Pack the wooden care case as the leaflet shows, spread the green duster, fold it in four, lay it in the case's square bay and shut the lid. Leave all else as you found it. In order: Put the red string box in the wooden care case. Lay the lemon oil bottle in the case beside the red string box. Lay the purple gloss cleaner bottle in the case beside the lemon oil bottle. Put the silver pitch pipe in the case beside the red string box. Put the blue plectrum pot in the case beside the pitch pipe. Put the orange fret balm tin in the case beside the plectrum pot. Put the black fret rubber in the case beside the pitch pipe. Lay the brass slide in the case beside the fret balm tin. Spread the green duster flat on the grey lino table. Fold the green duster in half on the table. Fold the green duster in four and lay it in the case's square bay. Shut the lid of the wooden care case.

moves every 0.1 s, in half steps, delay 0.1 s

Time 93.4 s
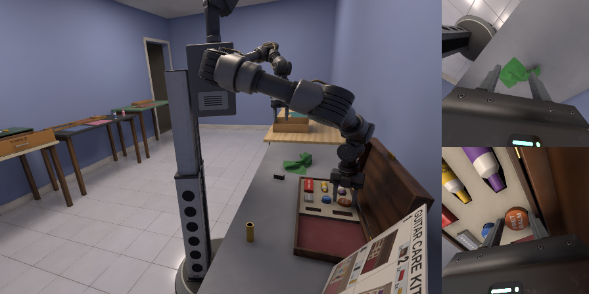C518 R615629444499600500583501444053e577526410 L587574583500600500598500522059e580474635

R498460508500508498500
R488444524500518498500
R466446552500536498500
R447456578498550500490
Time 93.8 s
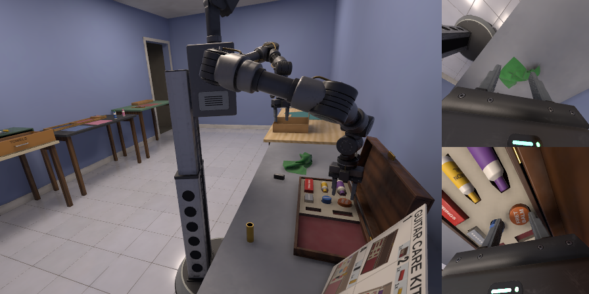C518 R612620448500600501576500435054e577523408 L587574583500600500598500522059e580474635

R433474601498562500500e516502534
R427486613500568500500e528496556
R423496617500570500500e535490570
R421500617500570502500e535498584
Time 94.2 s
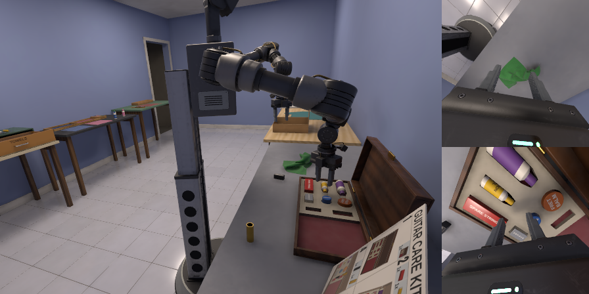C518 R599616469501600500542500409044e581522417 L587574583500600500598500522059e580474635

R421500615500572502500e533498596
R419502617500572502500e529504608
R421510615500572500500e523506616
R423520613500570500500e511524618
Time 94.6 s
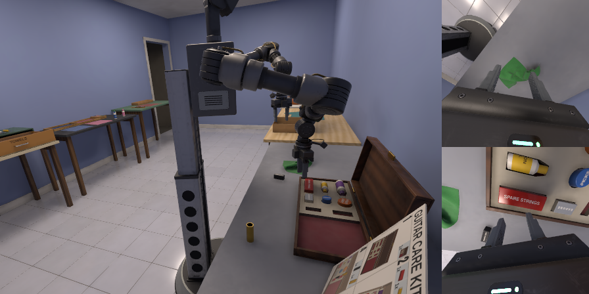C518 R583617492500600500496500400044e587523437 L587574583500600500598500522059e580474635

R427528609500570500500e503524620
R433530599500564500500e491532610
R447526578500550500500e487532584
R462518552500534500500e486528550
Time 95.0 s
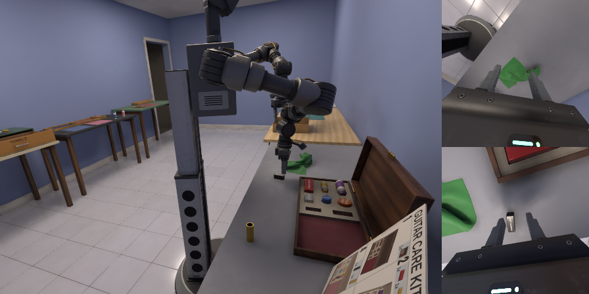C518 R570622511500600500455500411044e586529458 L587574583500600500598500522059e580474635

R482510526502518500500
hold
hold
hold
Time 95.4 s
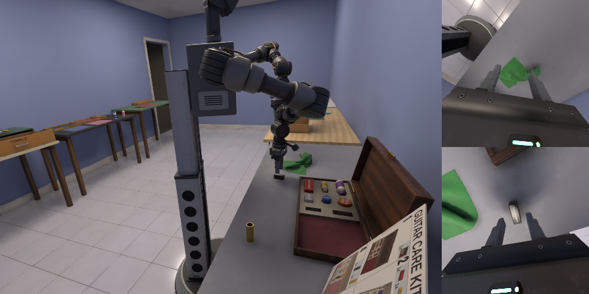C518 R568624514500600501448501415044e585531461 L587574583500600500598500522059e580474635

hold
R500506498
R502516498498502500500
R502528498
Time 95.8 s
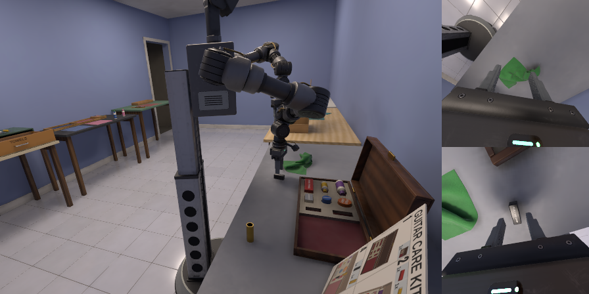C518 R568625514500600500448500415044e585532461 L587574583500600500598500522059e580474635

R500532498500502500500
R500528498
R500518498
hold
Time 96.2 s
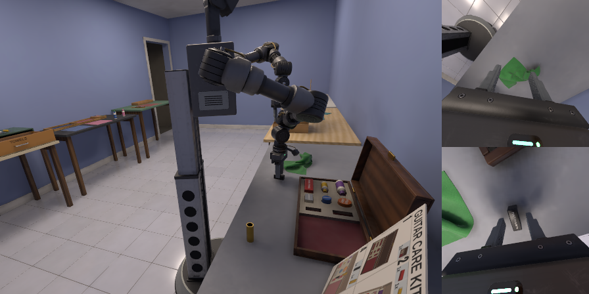C518 R568630514500600500447500415044e583535461 L587574583500600500598500522059e580474635

R500502502500500500460
R500500502500500500460
R500500500500500500460
R500500500500500500467
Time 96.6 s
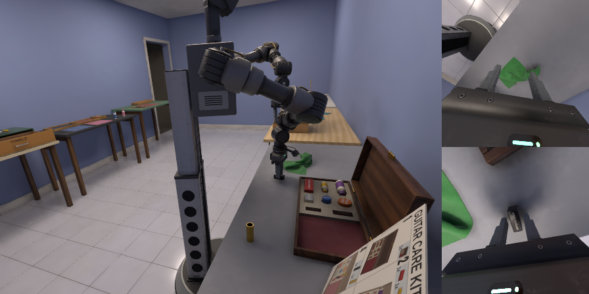C518 R568631514500600500447500415020e583535461 L587574583500600500598500522059e580474635

hold
hold
R500498498
R500490496
R502476488
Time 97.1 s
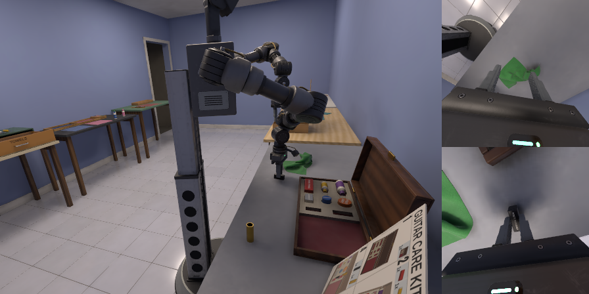C518 R568630514500600500447500415017e583535461 L587574583500600500598500522059e580474635

R506458466500498500500
R512442438500494500500
R517436404500492500500e523442406
R521440382500490500500e519430386
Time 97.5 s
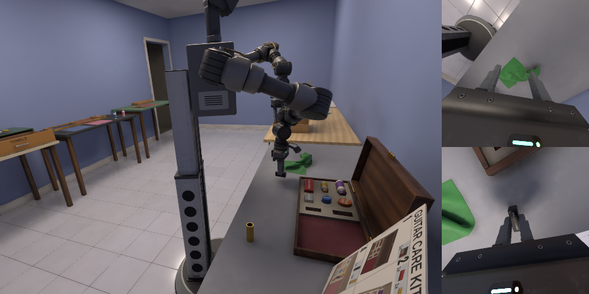C518 R570622506500600500449500414017e587528450 L587574583500600500598500522059e580474635

R525454364500490502500e505436368
R525470360500490502500e487450360
R525486356500490502500e469466352
R527496356500490500500e455472354
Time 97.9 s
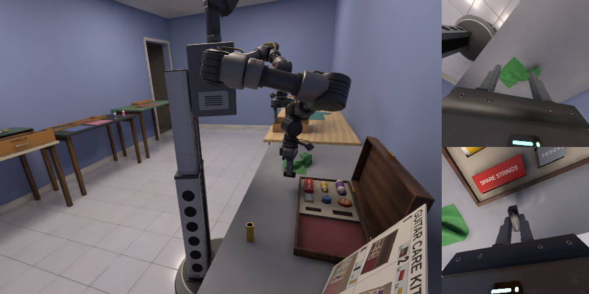C518 R575613480500600500455500411017e585517423 L587574583500600500598500522059e580474635

R525504354500490500500e443476362
R525510358500490500500
R523526372500490500500
R519542388500492500500
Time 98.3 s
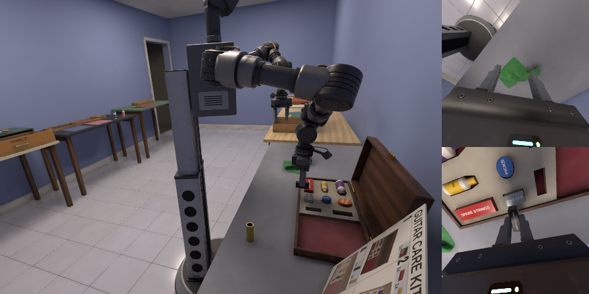C518 R580615452500600501461500408017e573513398 L587574583500600500598500522059e580474635

R515548418498492498500
R512540448
R506524476
R502508492500500500500
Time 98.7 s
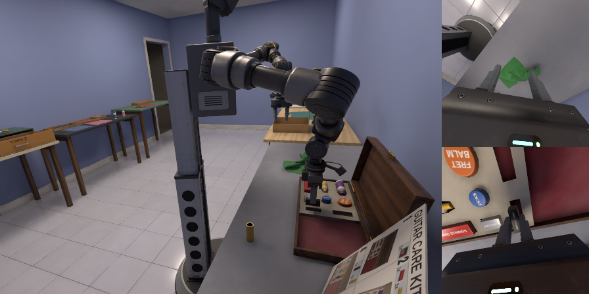C518 R582623437500600500465500406017e567516391 L587574583500600500598500522059e580474635

hold
hold
hold
R498506502
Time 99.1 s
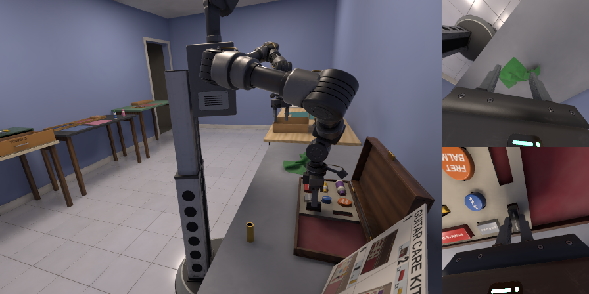C518 R582623437500600500465500406017e566516391 L587574583500600500598500522059e580474635

R498512504
R498518504
R500522502
R500520500
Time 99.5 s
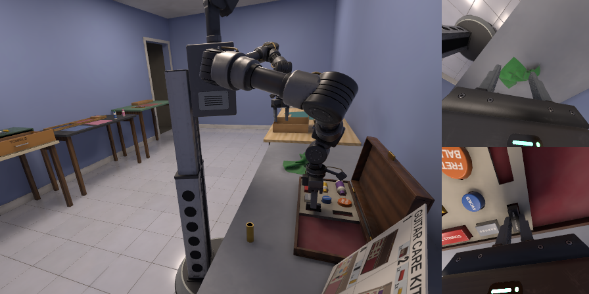C518 R582627437500600500465500406017e567519392 L587574583500600500598500522059e580474635

R500516500
R500508500
hold
hold
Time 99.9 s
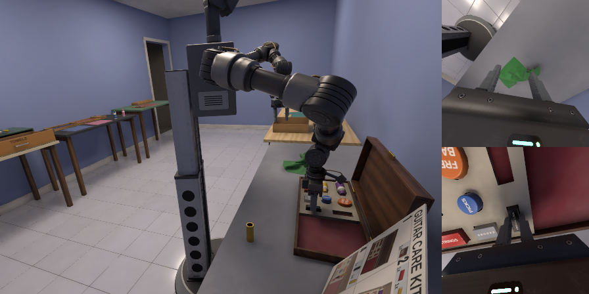C518 R582629437500600500465500406017e567520392 L587574583500600500598500522059e580474635

R500502500500498500510
R500502500500498500509
hold
hold
R500498500
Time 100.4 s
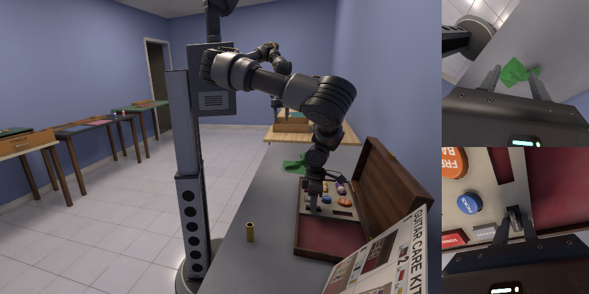C518 R582629437500600500466500406026e567520392 L587574583500600500598500522059e580474635

R500490500
R498480498
R492466492502502504500e498470486
R478456484504504510500
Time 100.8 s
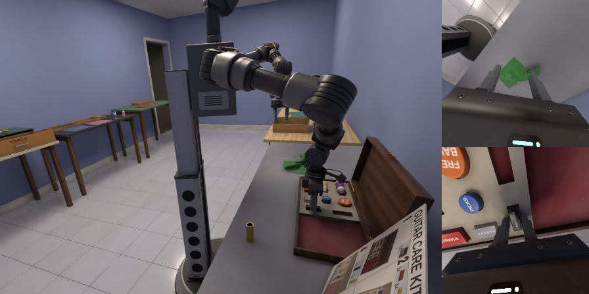C518 R582627437500600500466500406026e566518391 L587574583500600500598500522059e580474635

R454454468508506520500
R430462453510510528522
R410474437514512536500
R399484427516512540500
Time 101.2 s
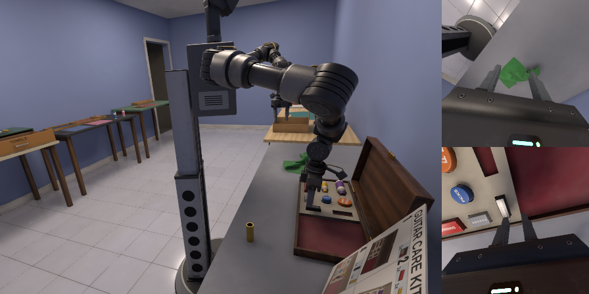C518 R572618430486599506461500408026e559512381 L587574583500600500598500522059e580474635

R395492425520514540500
R395494425520514540500
R391496425520514542500e438498460
R393496427520512540500e448502470
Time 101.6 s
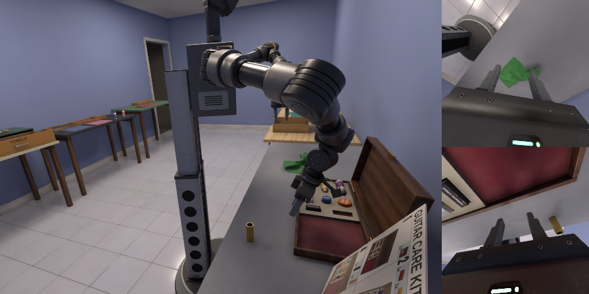C518 R552617416462590521453501412048e545511371 L587574583500600500598500522059e580474635

R397496429522512538500e452510476
R405494435520512534500e460516482
R426496449516510528500e472518490
R450496464510506518500e488512496
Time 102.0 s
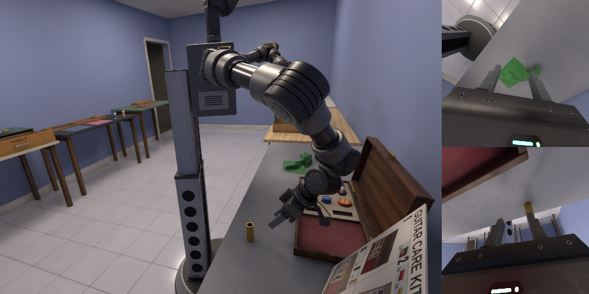C518 R532616403444575536446501416048e536513367 L587574583500600500598500522059e580474635

R476498482506502510500
hold
hold
hold
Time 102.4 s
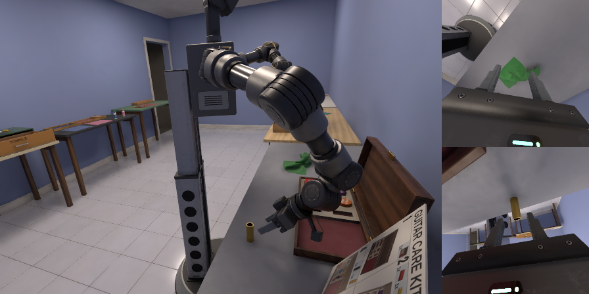C518 R528615399441570540444501417048e536514368 L587574583500600500598500522059e580474635

hold
R494508504
R486518508
R472532516
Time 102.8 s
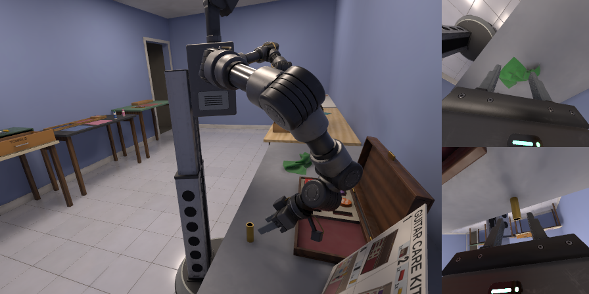C518 R527616400440570540444500417048e536515368 L587574583500600500598500522059e580474635

R464542522
R462544524
R466538522
R474528516
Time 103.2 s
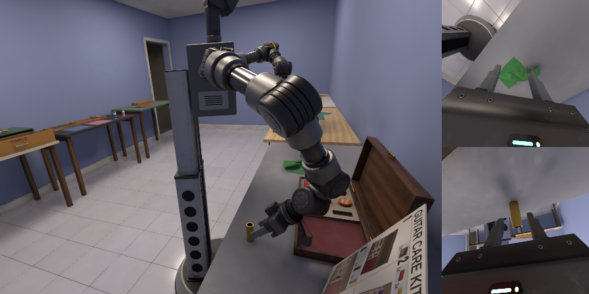C518 R521624404440569540444500417048e535520369 L587574583500600500598500522059e580474635

R484518510
R494508506
R500502502500500500460
R500500500500500500460
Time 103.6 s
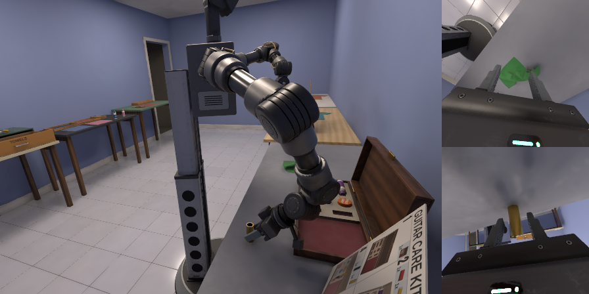C518 R518627406440570540444500417048e534522369 L587574583500600500598500522059e580474635

R500500500500500500460
R498498500500500500460
R500498500500500500469
hold
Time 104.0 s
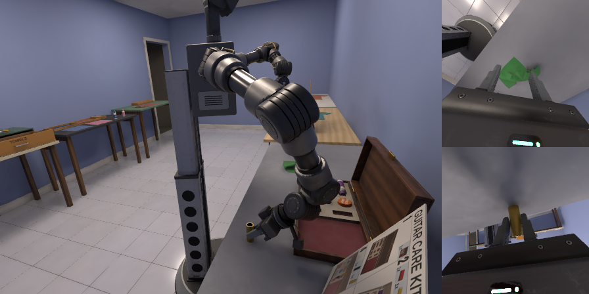C518 R518627406440570540444500417023e534521369 L587574583500600500598500522059e580474635

hold
R502490502
R508480504498500496500
R532466508490498486500
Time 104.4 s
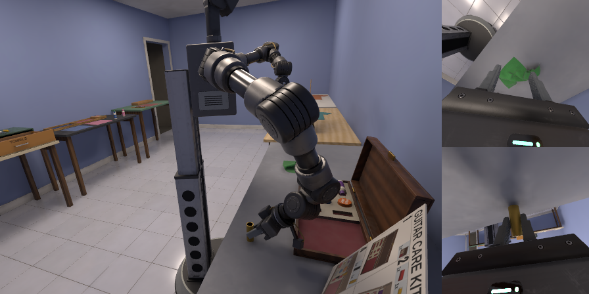C518 R519626406441570540444500417023e534520368 L587574583500600500598500522059e580474635

R560460516482496474500
R592458525476492460500
R614462531470490450500
R628472533468490444500e524470504
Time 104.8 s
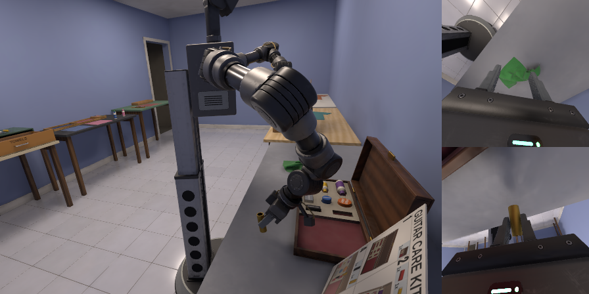C518 R534618410458587525448500414023e532512365 L587574583500600500598500522059e580474635

R634480535468490440500
R636488535468490440500
R634494537468490440500
R634500537470490438500
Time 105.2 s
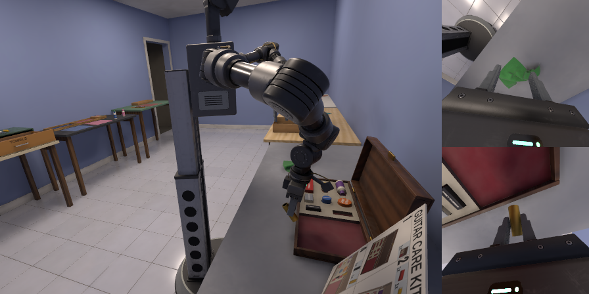C518 R560615416495600502454500411023e541511370 L587574583500600500598500522059e580474635

R634506537472490438500e570528549
R634514535472490436500e566540555
R630522533472490438500e554556556
R614526531476490444500e534560546
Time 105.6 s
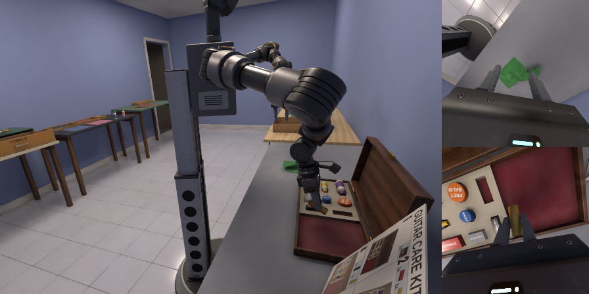C518 R587617423536592485460500408023e554518380 L587574583500600500598500522059e580474635

R598528527480492450500e524550538
R580524521484492458500
R562520516488494466500
R542512510492496476500e526510530
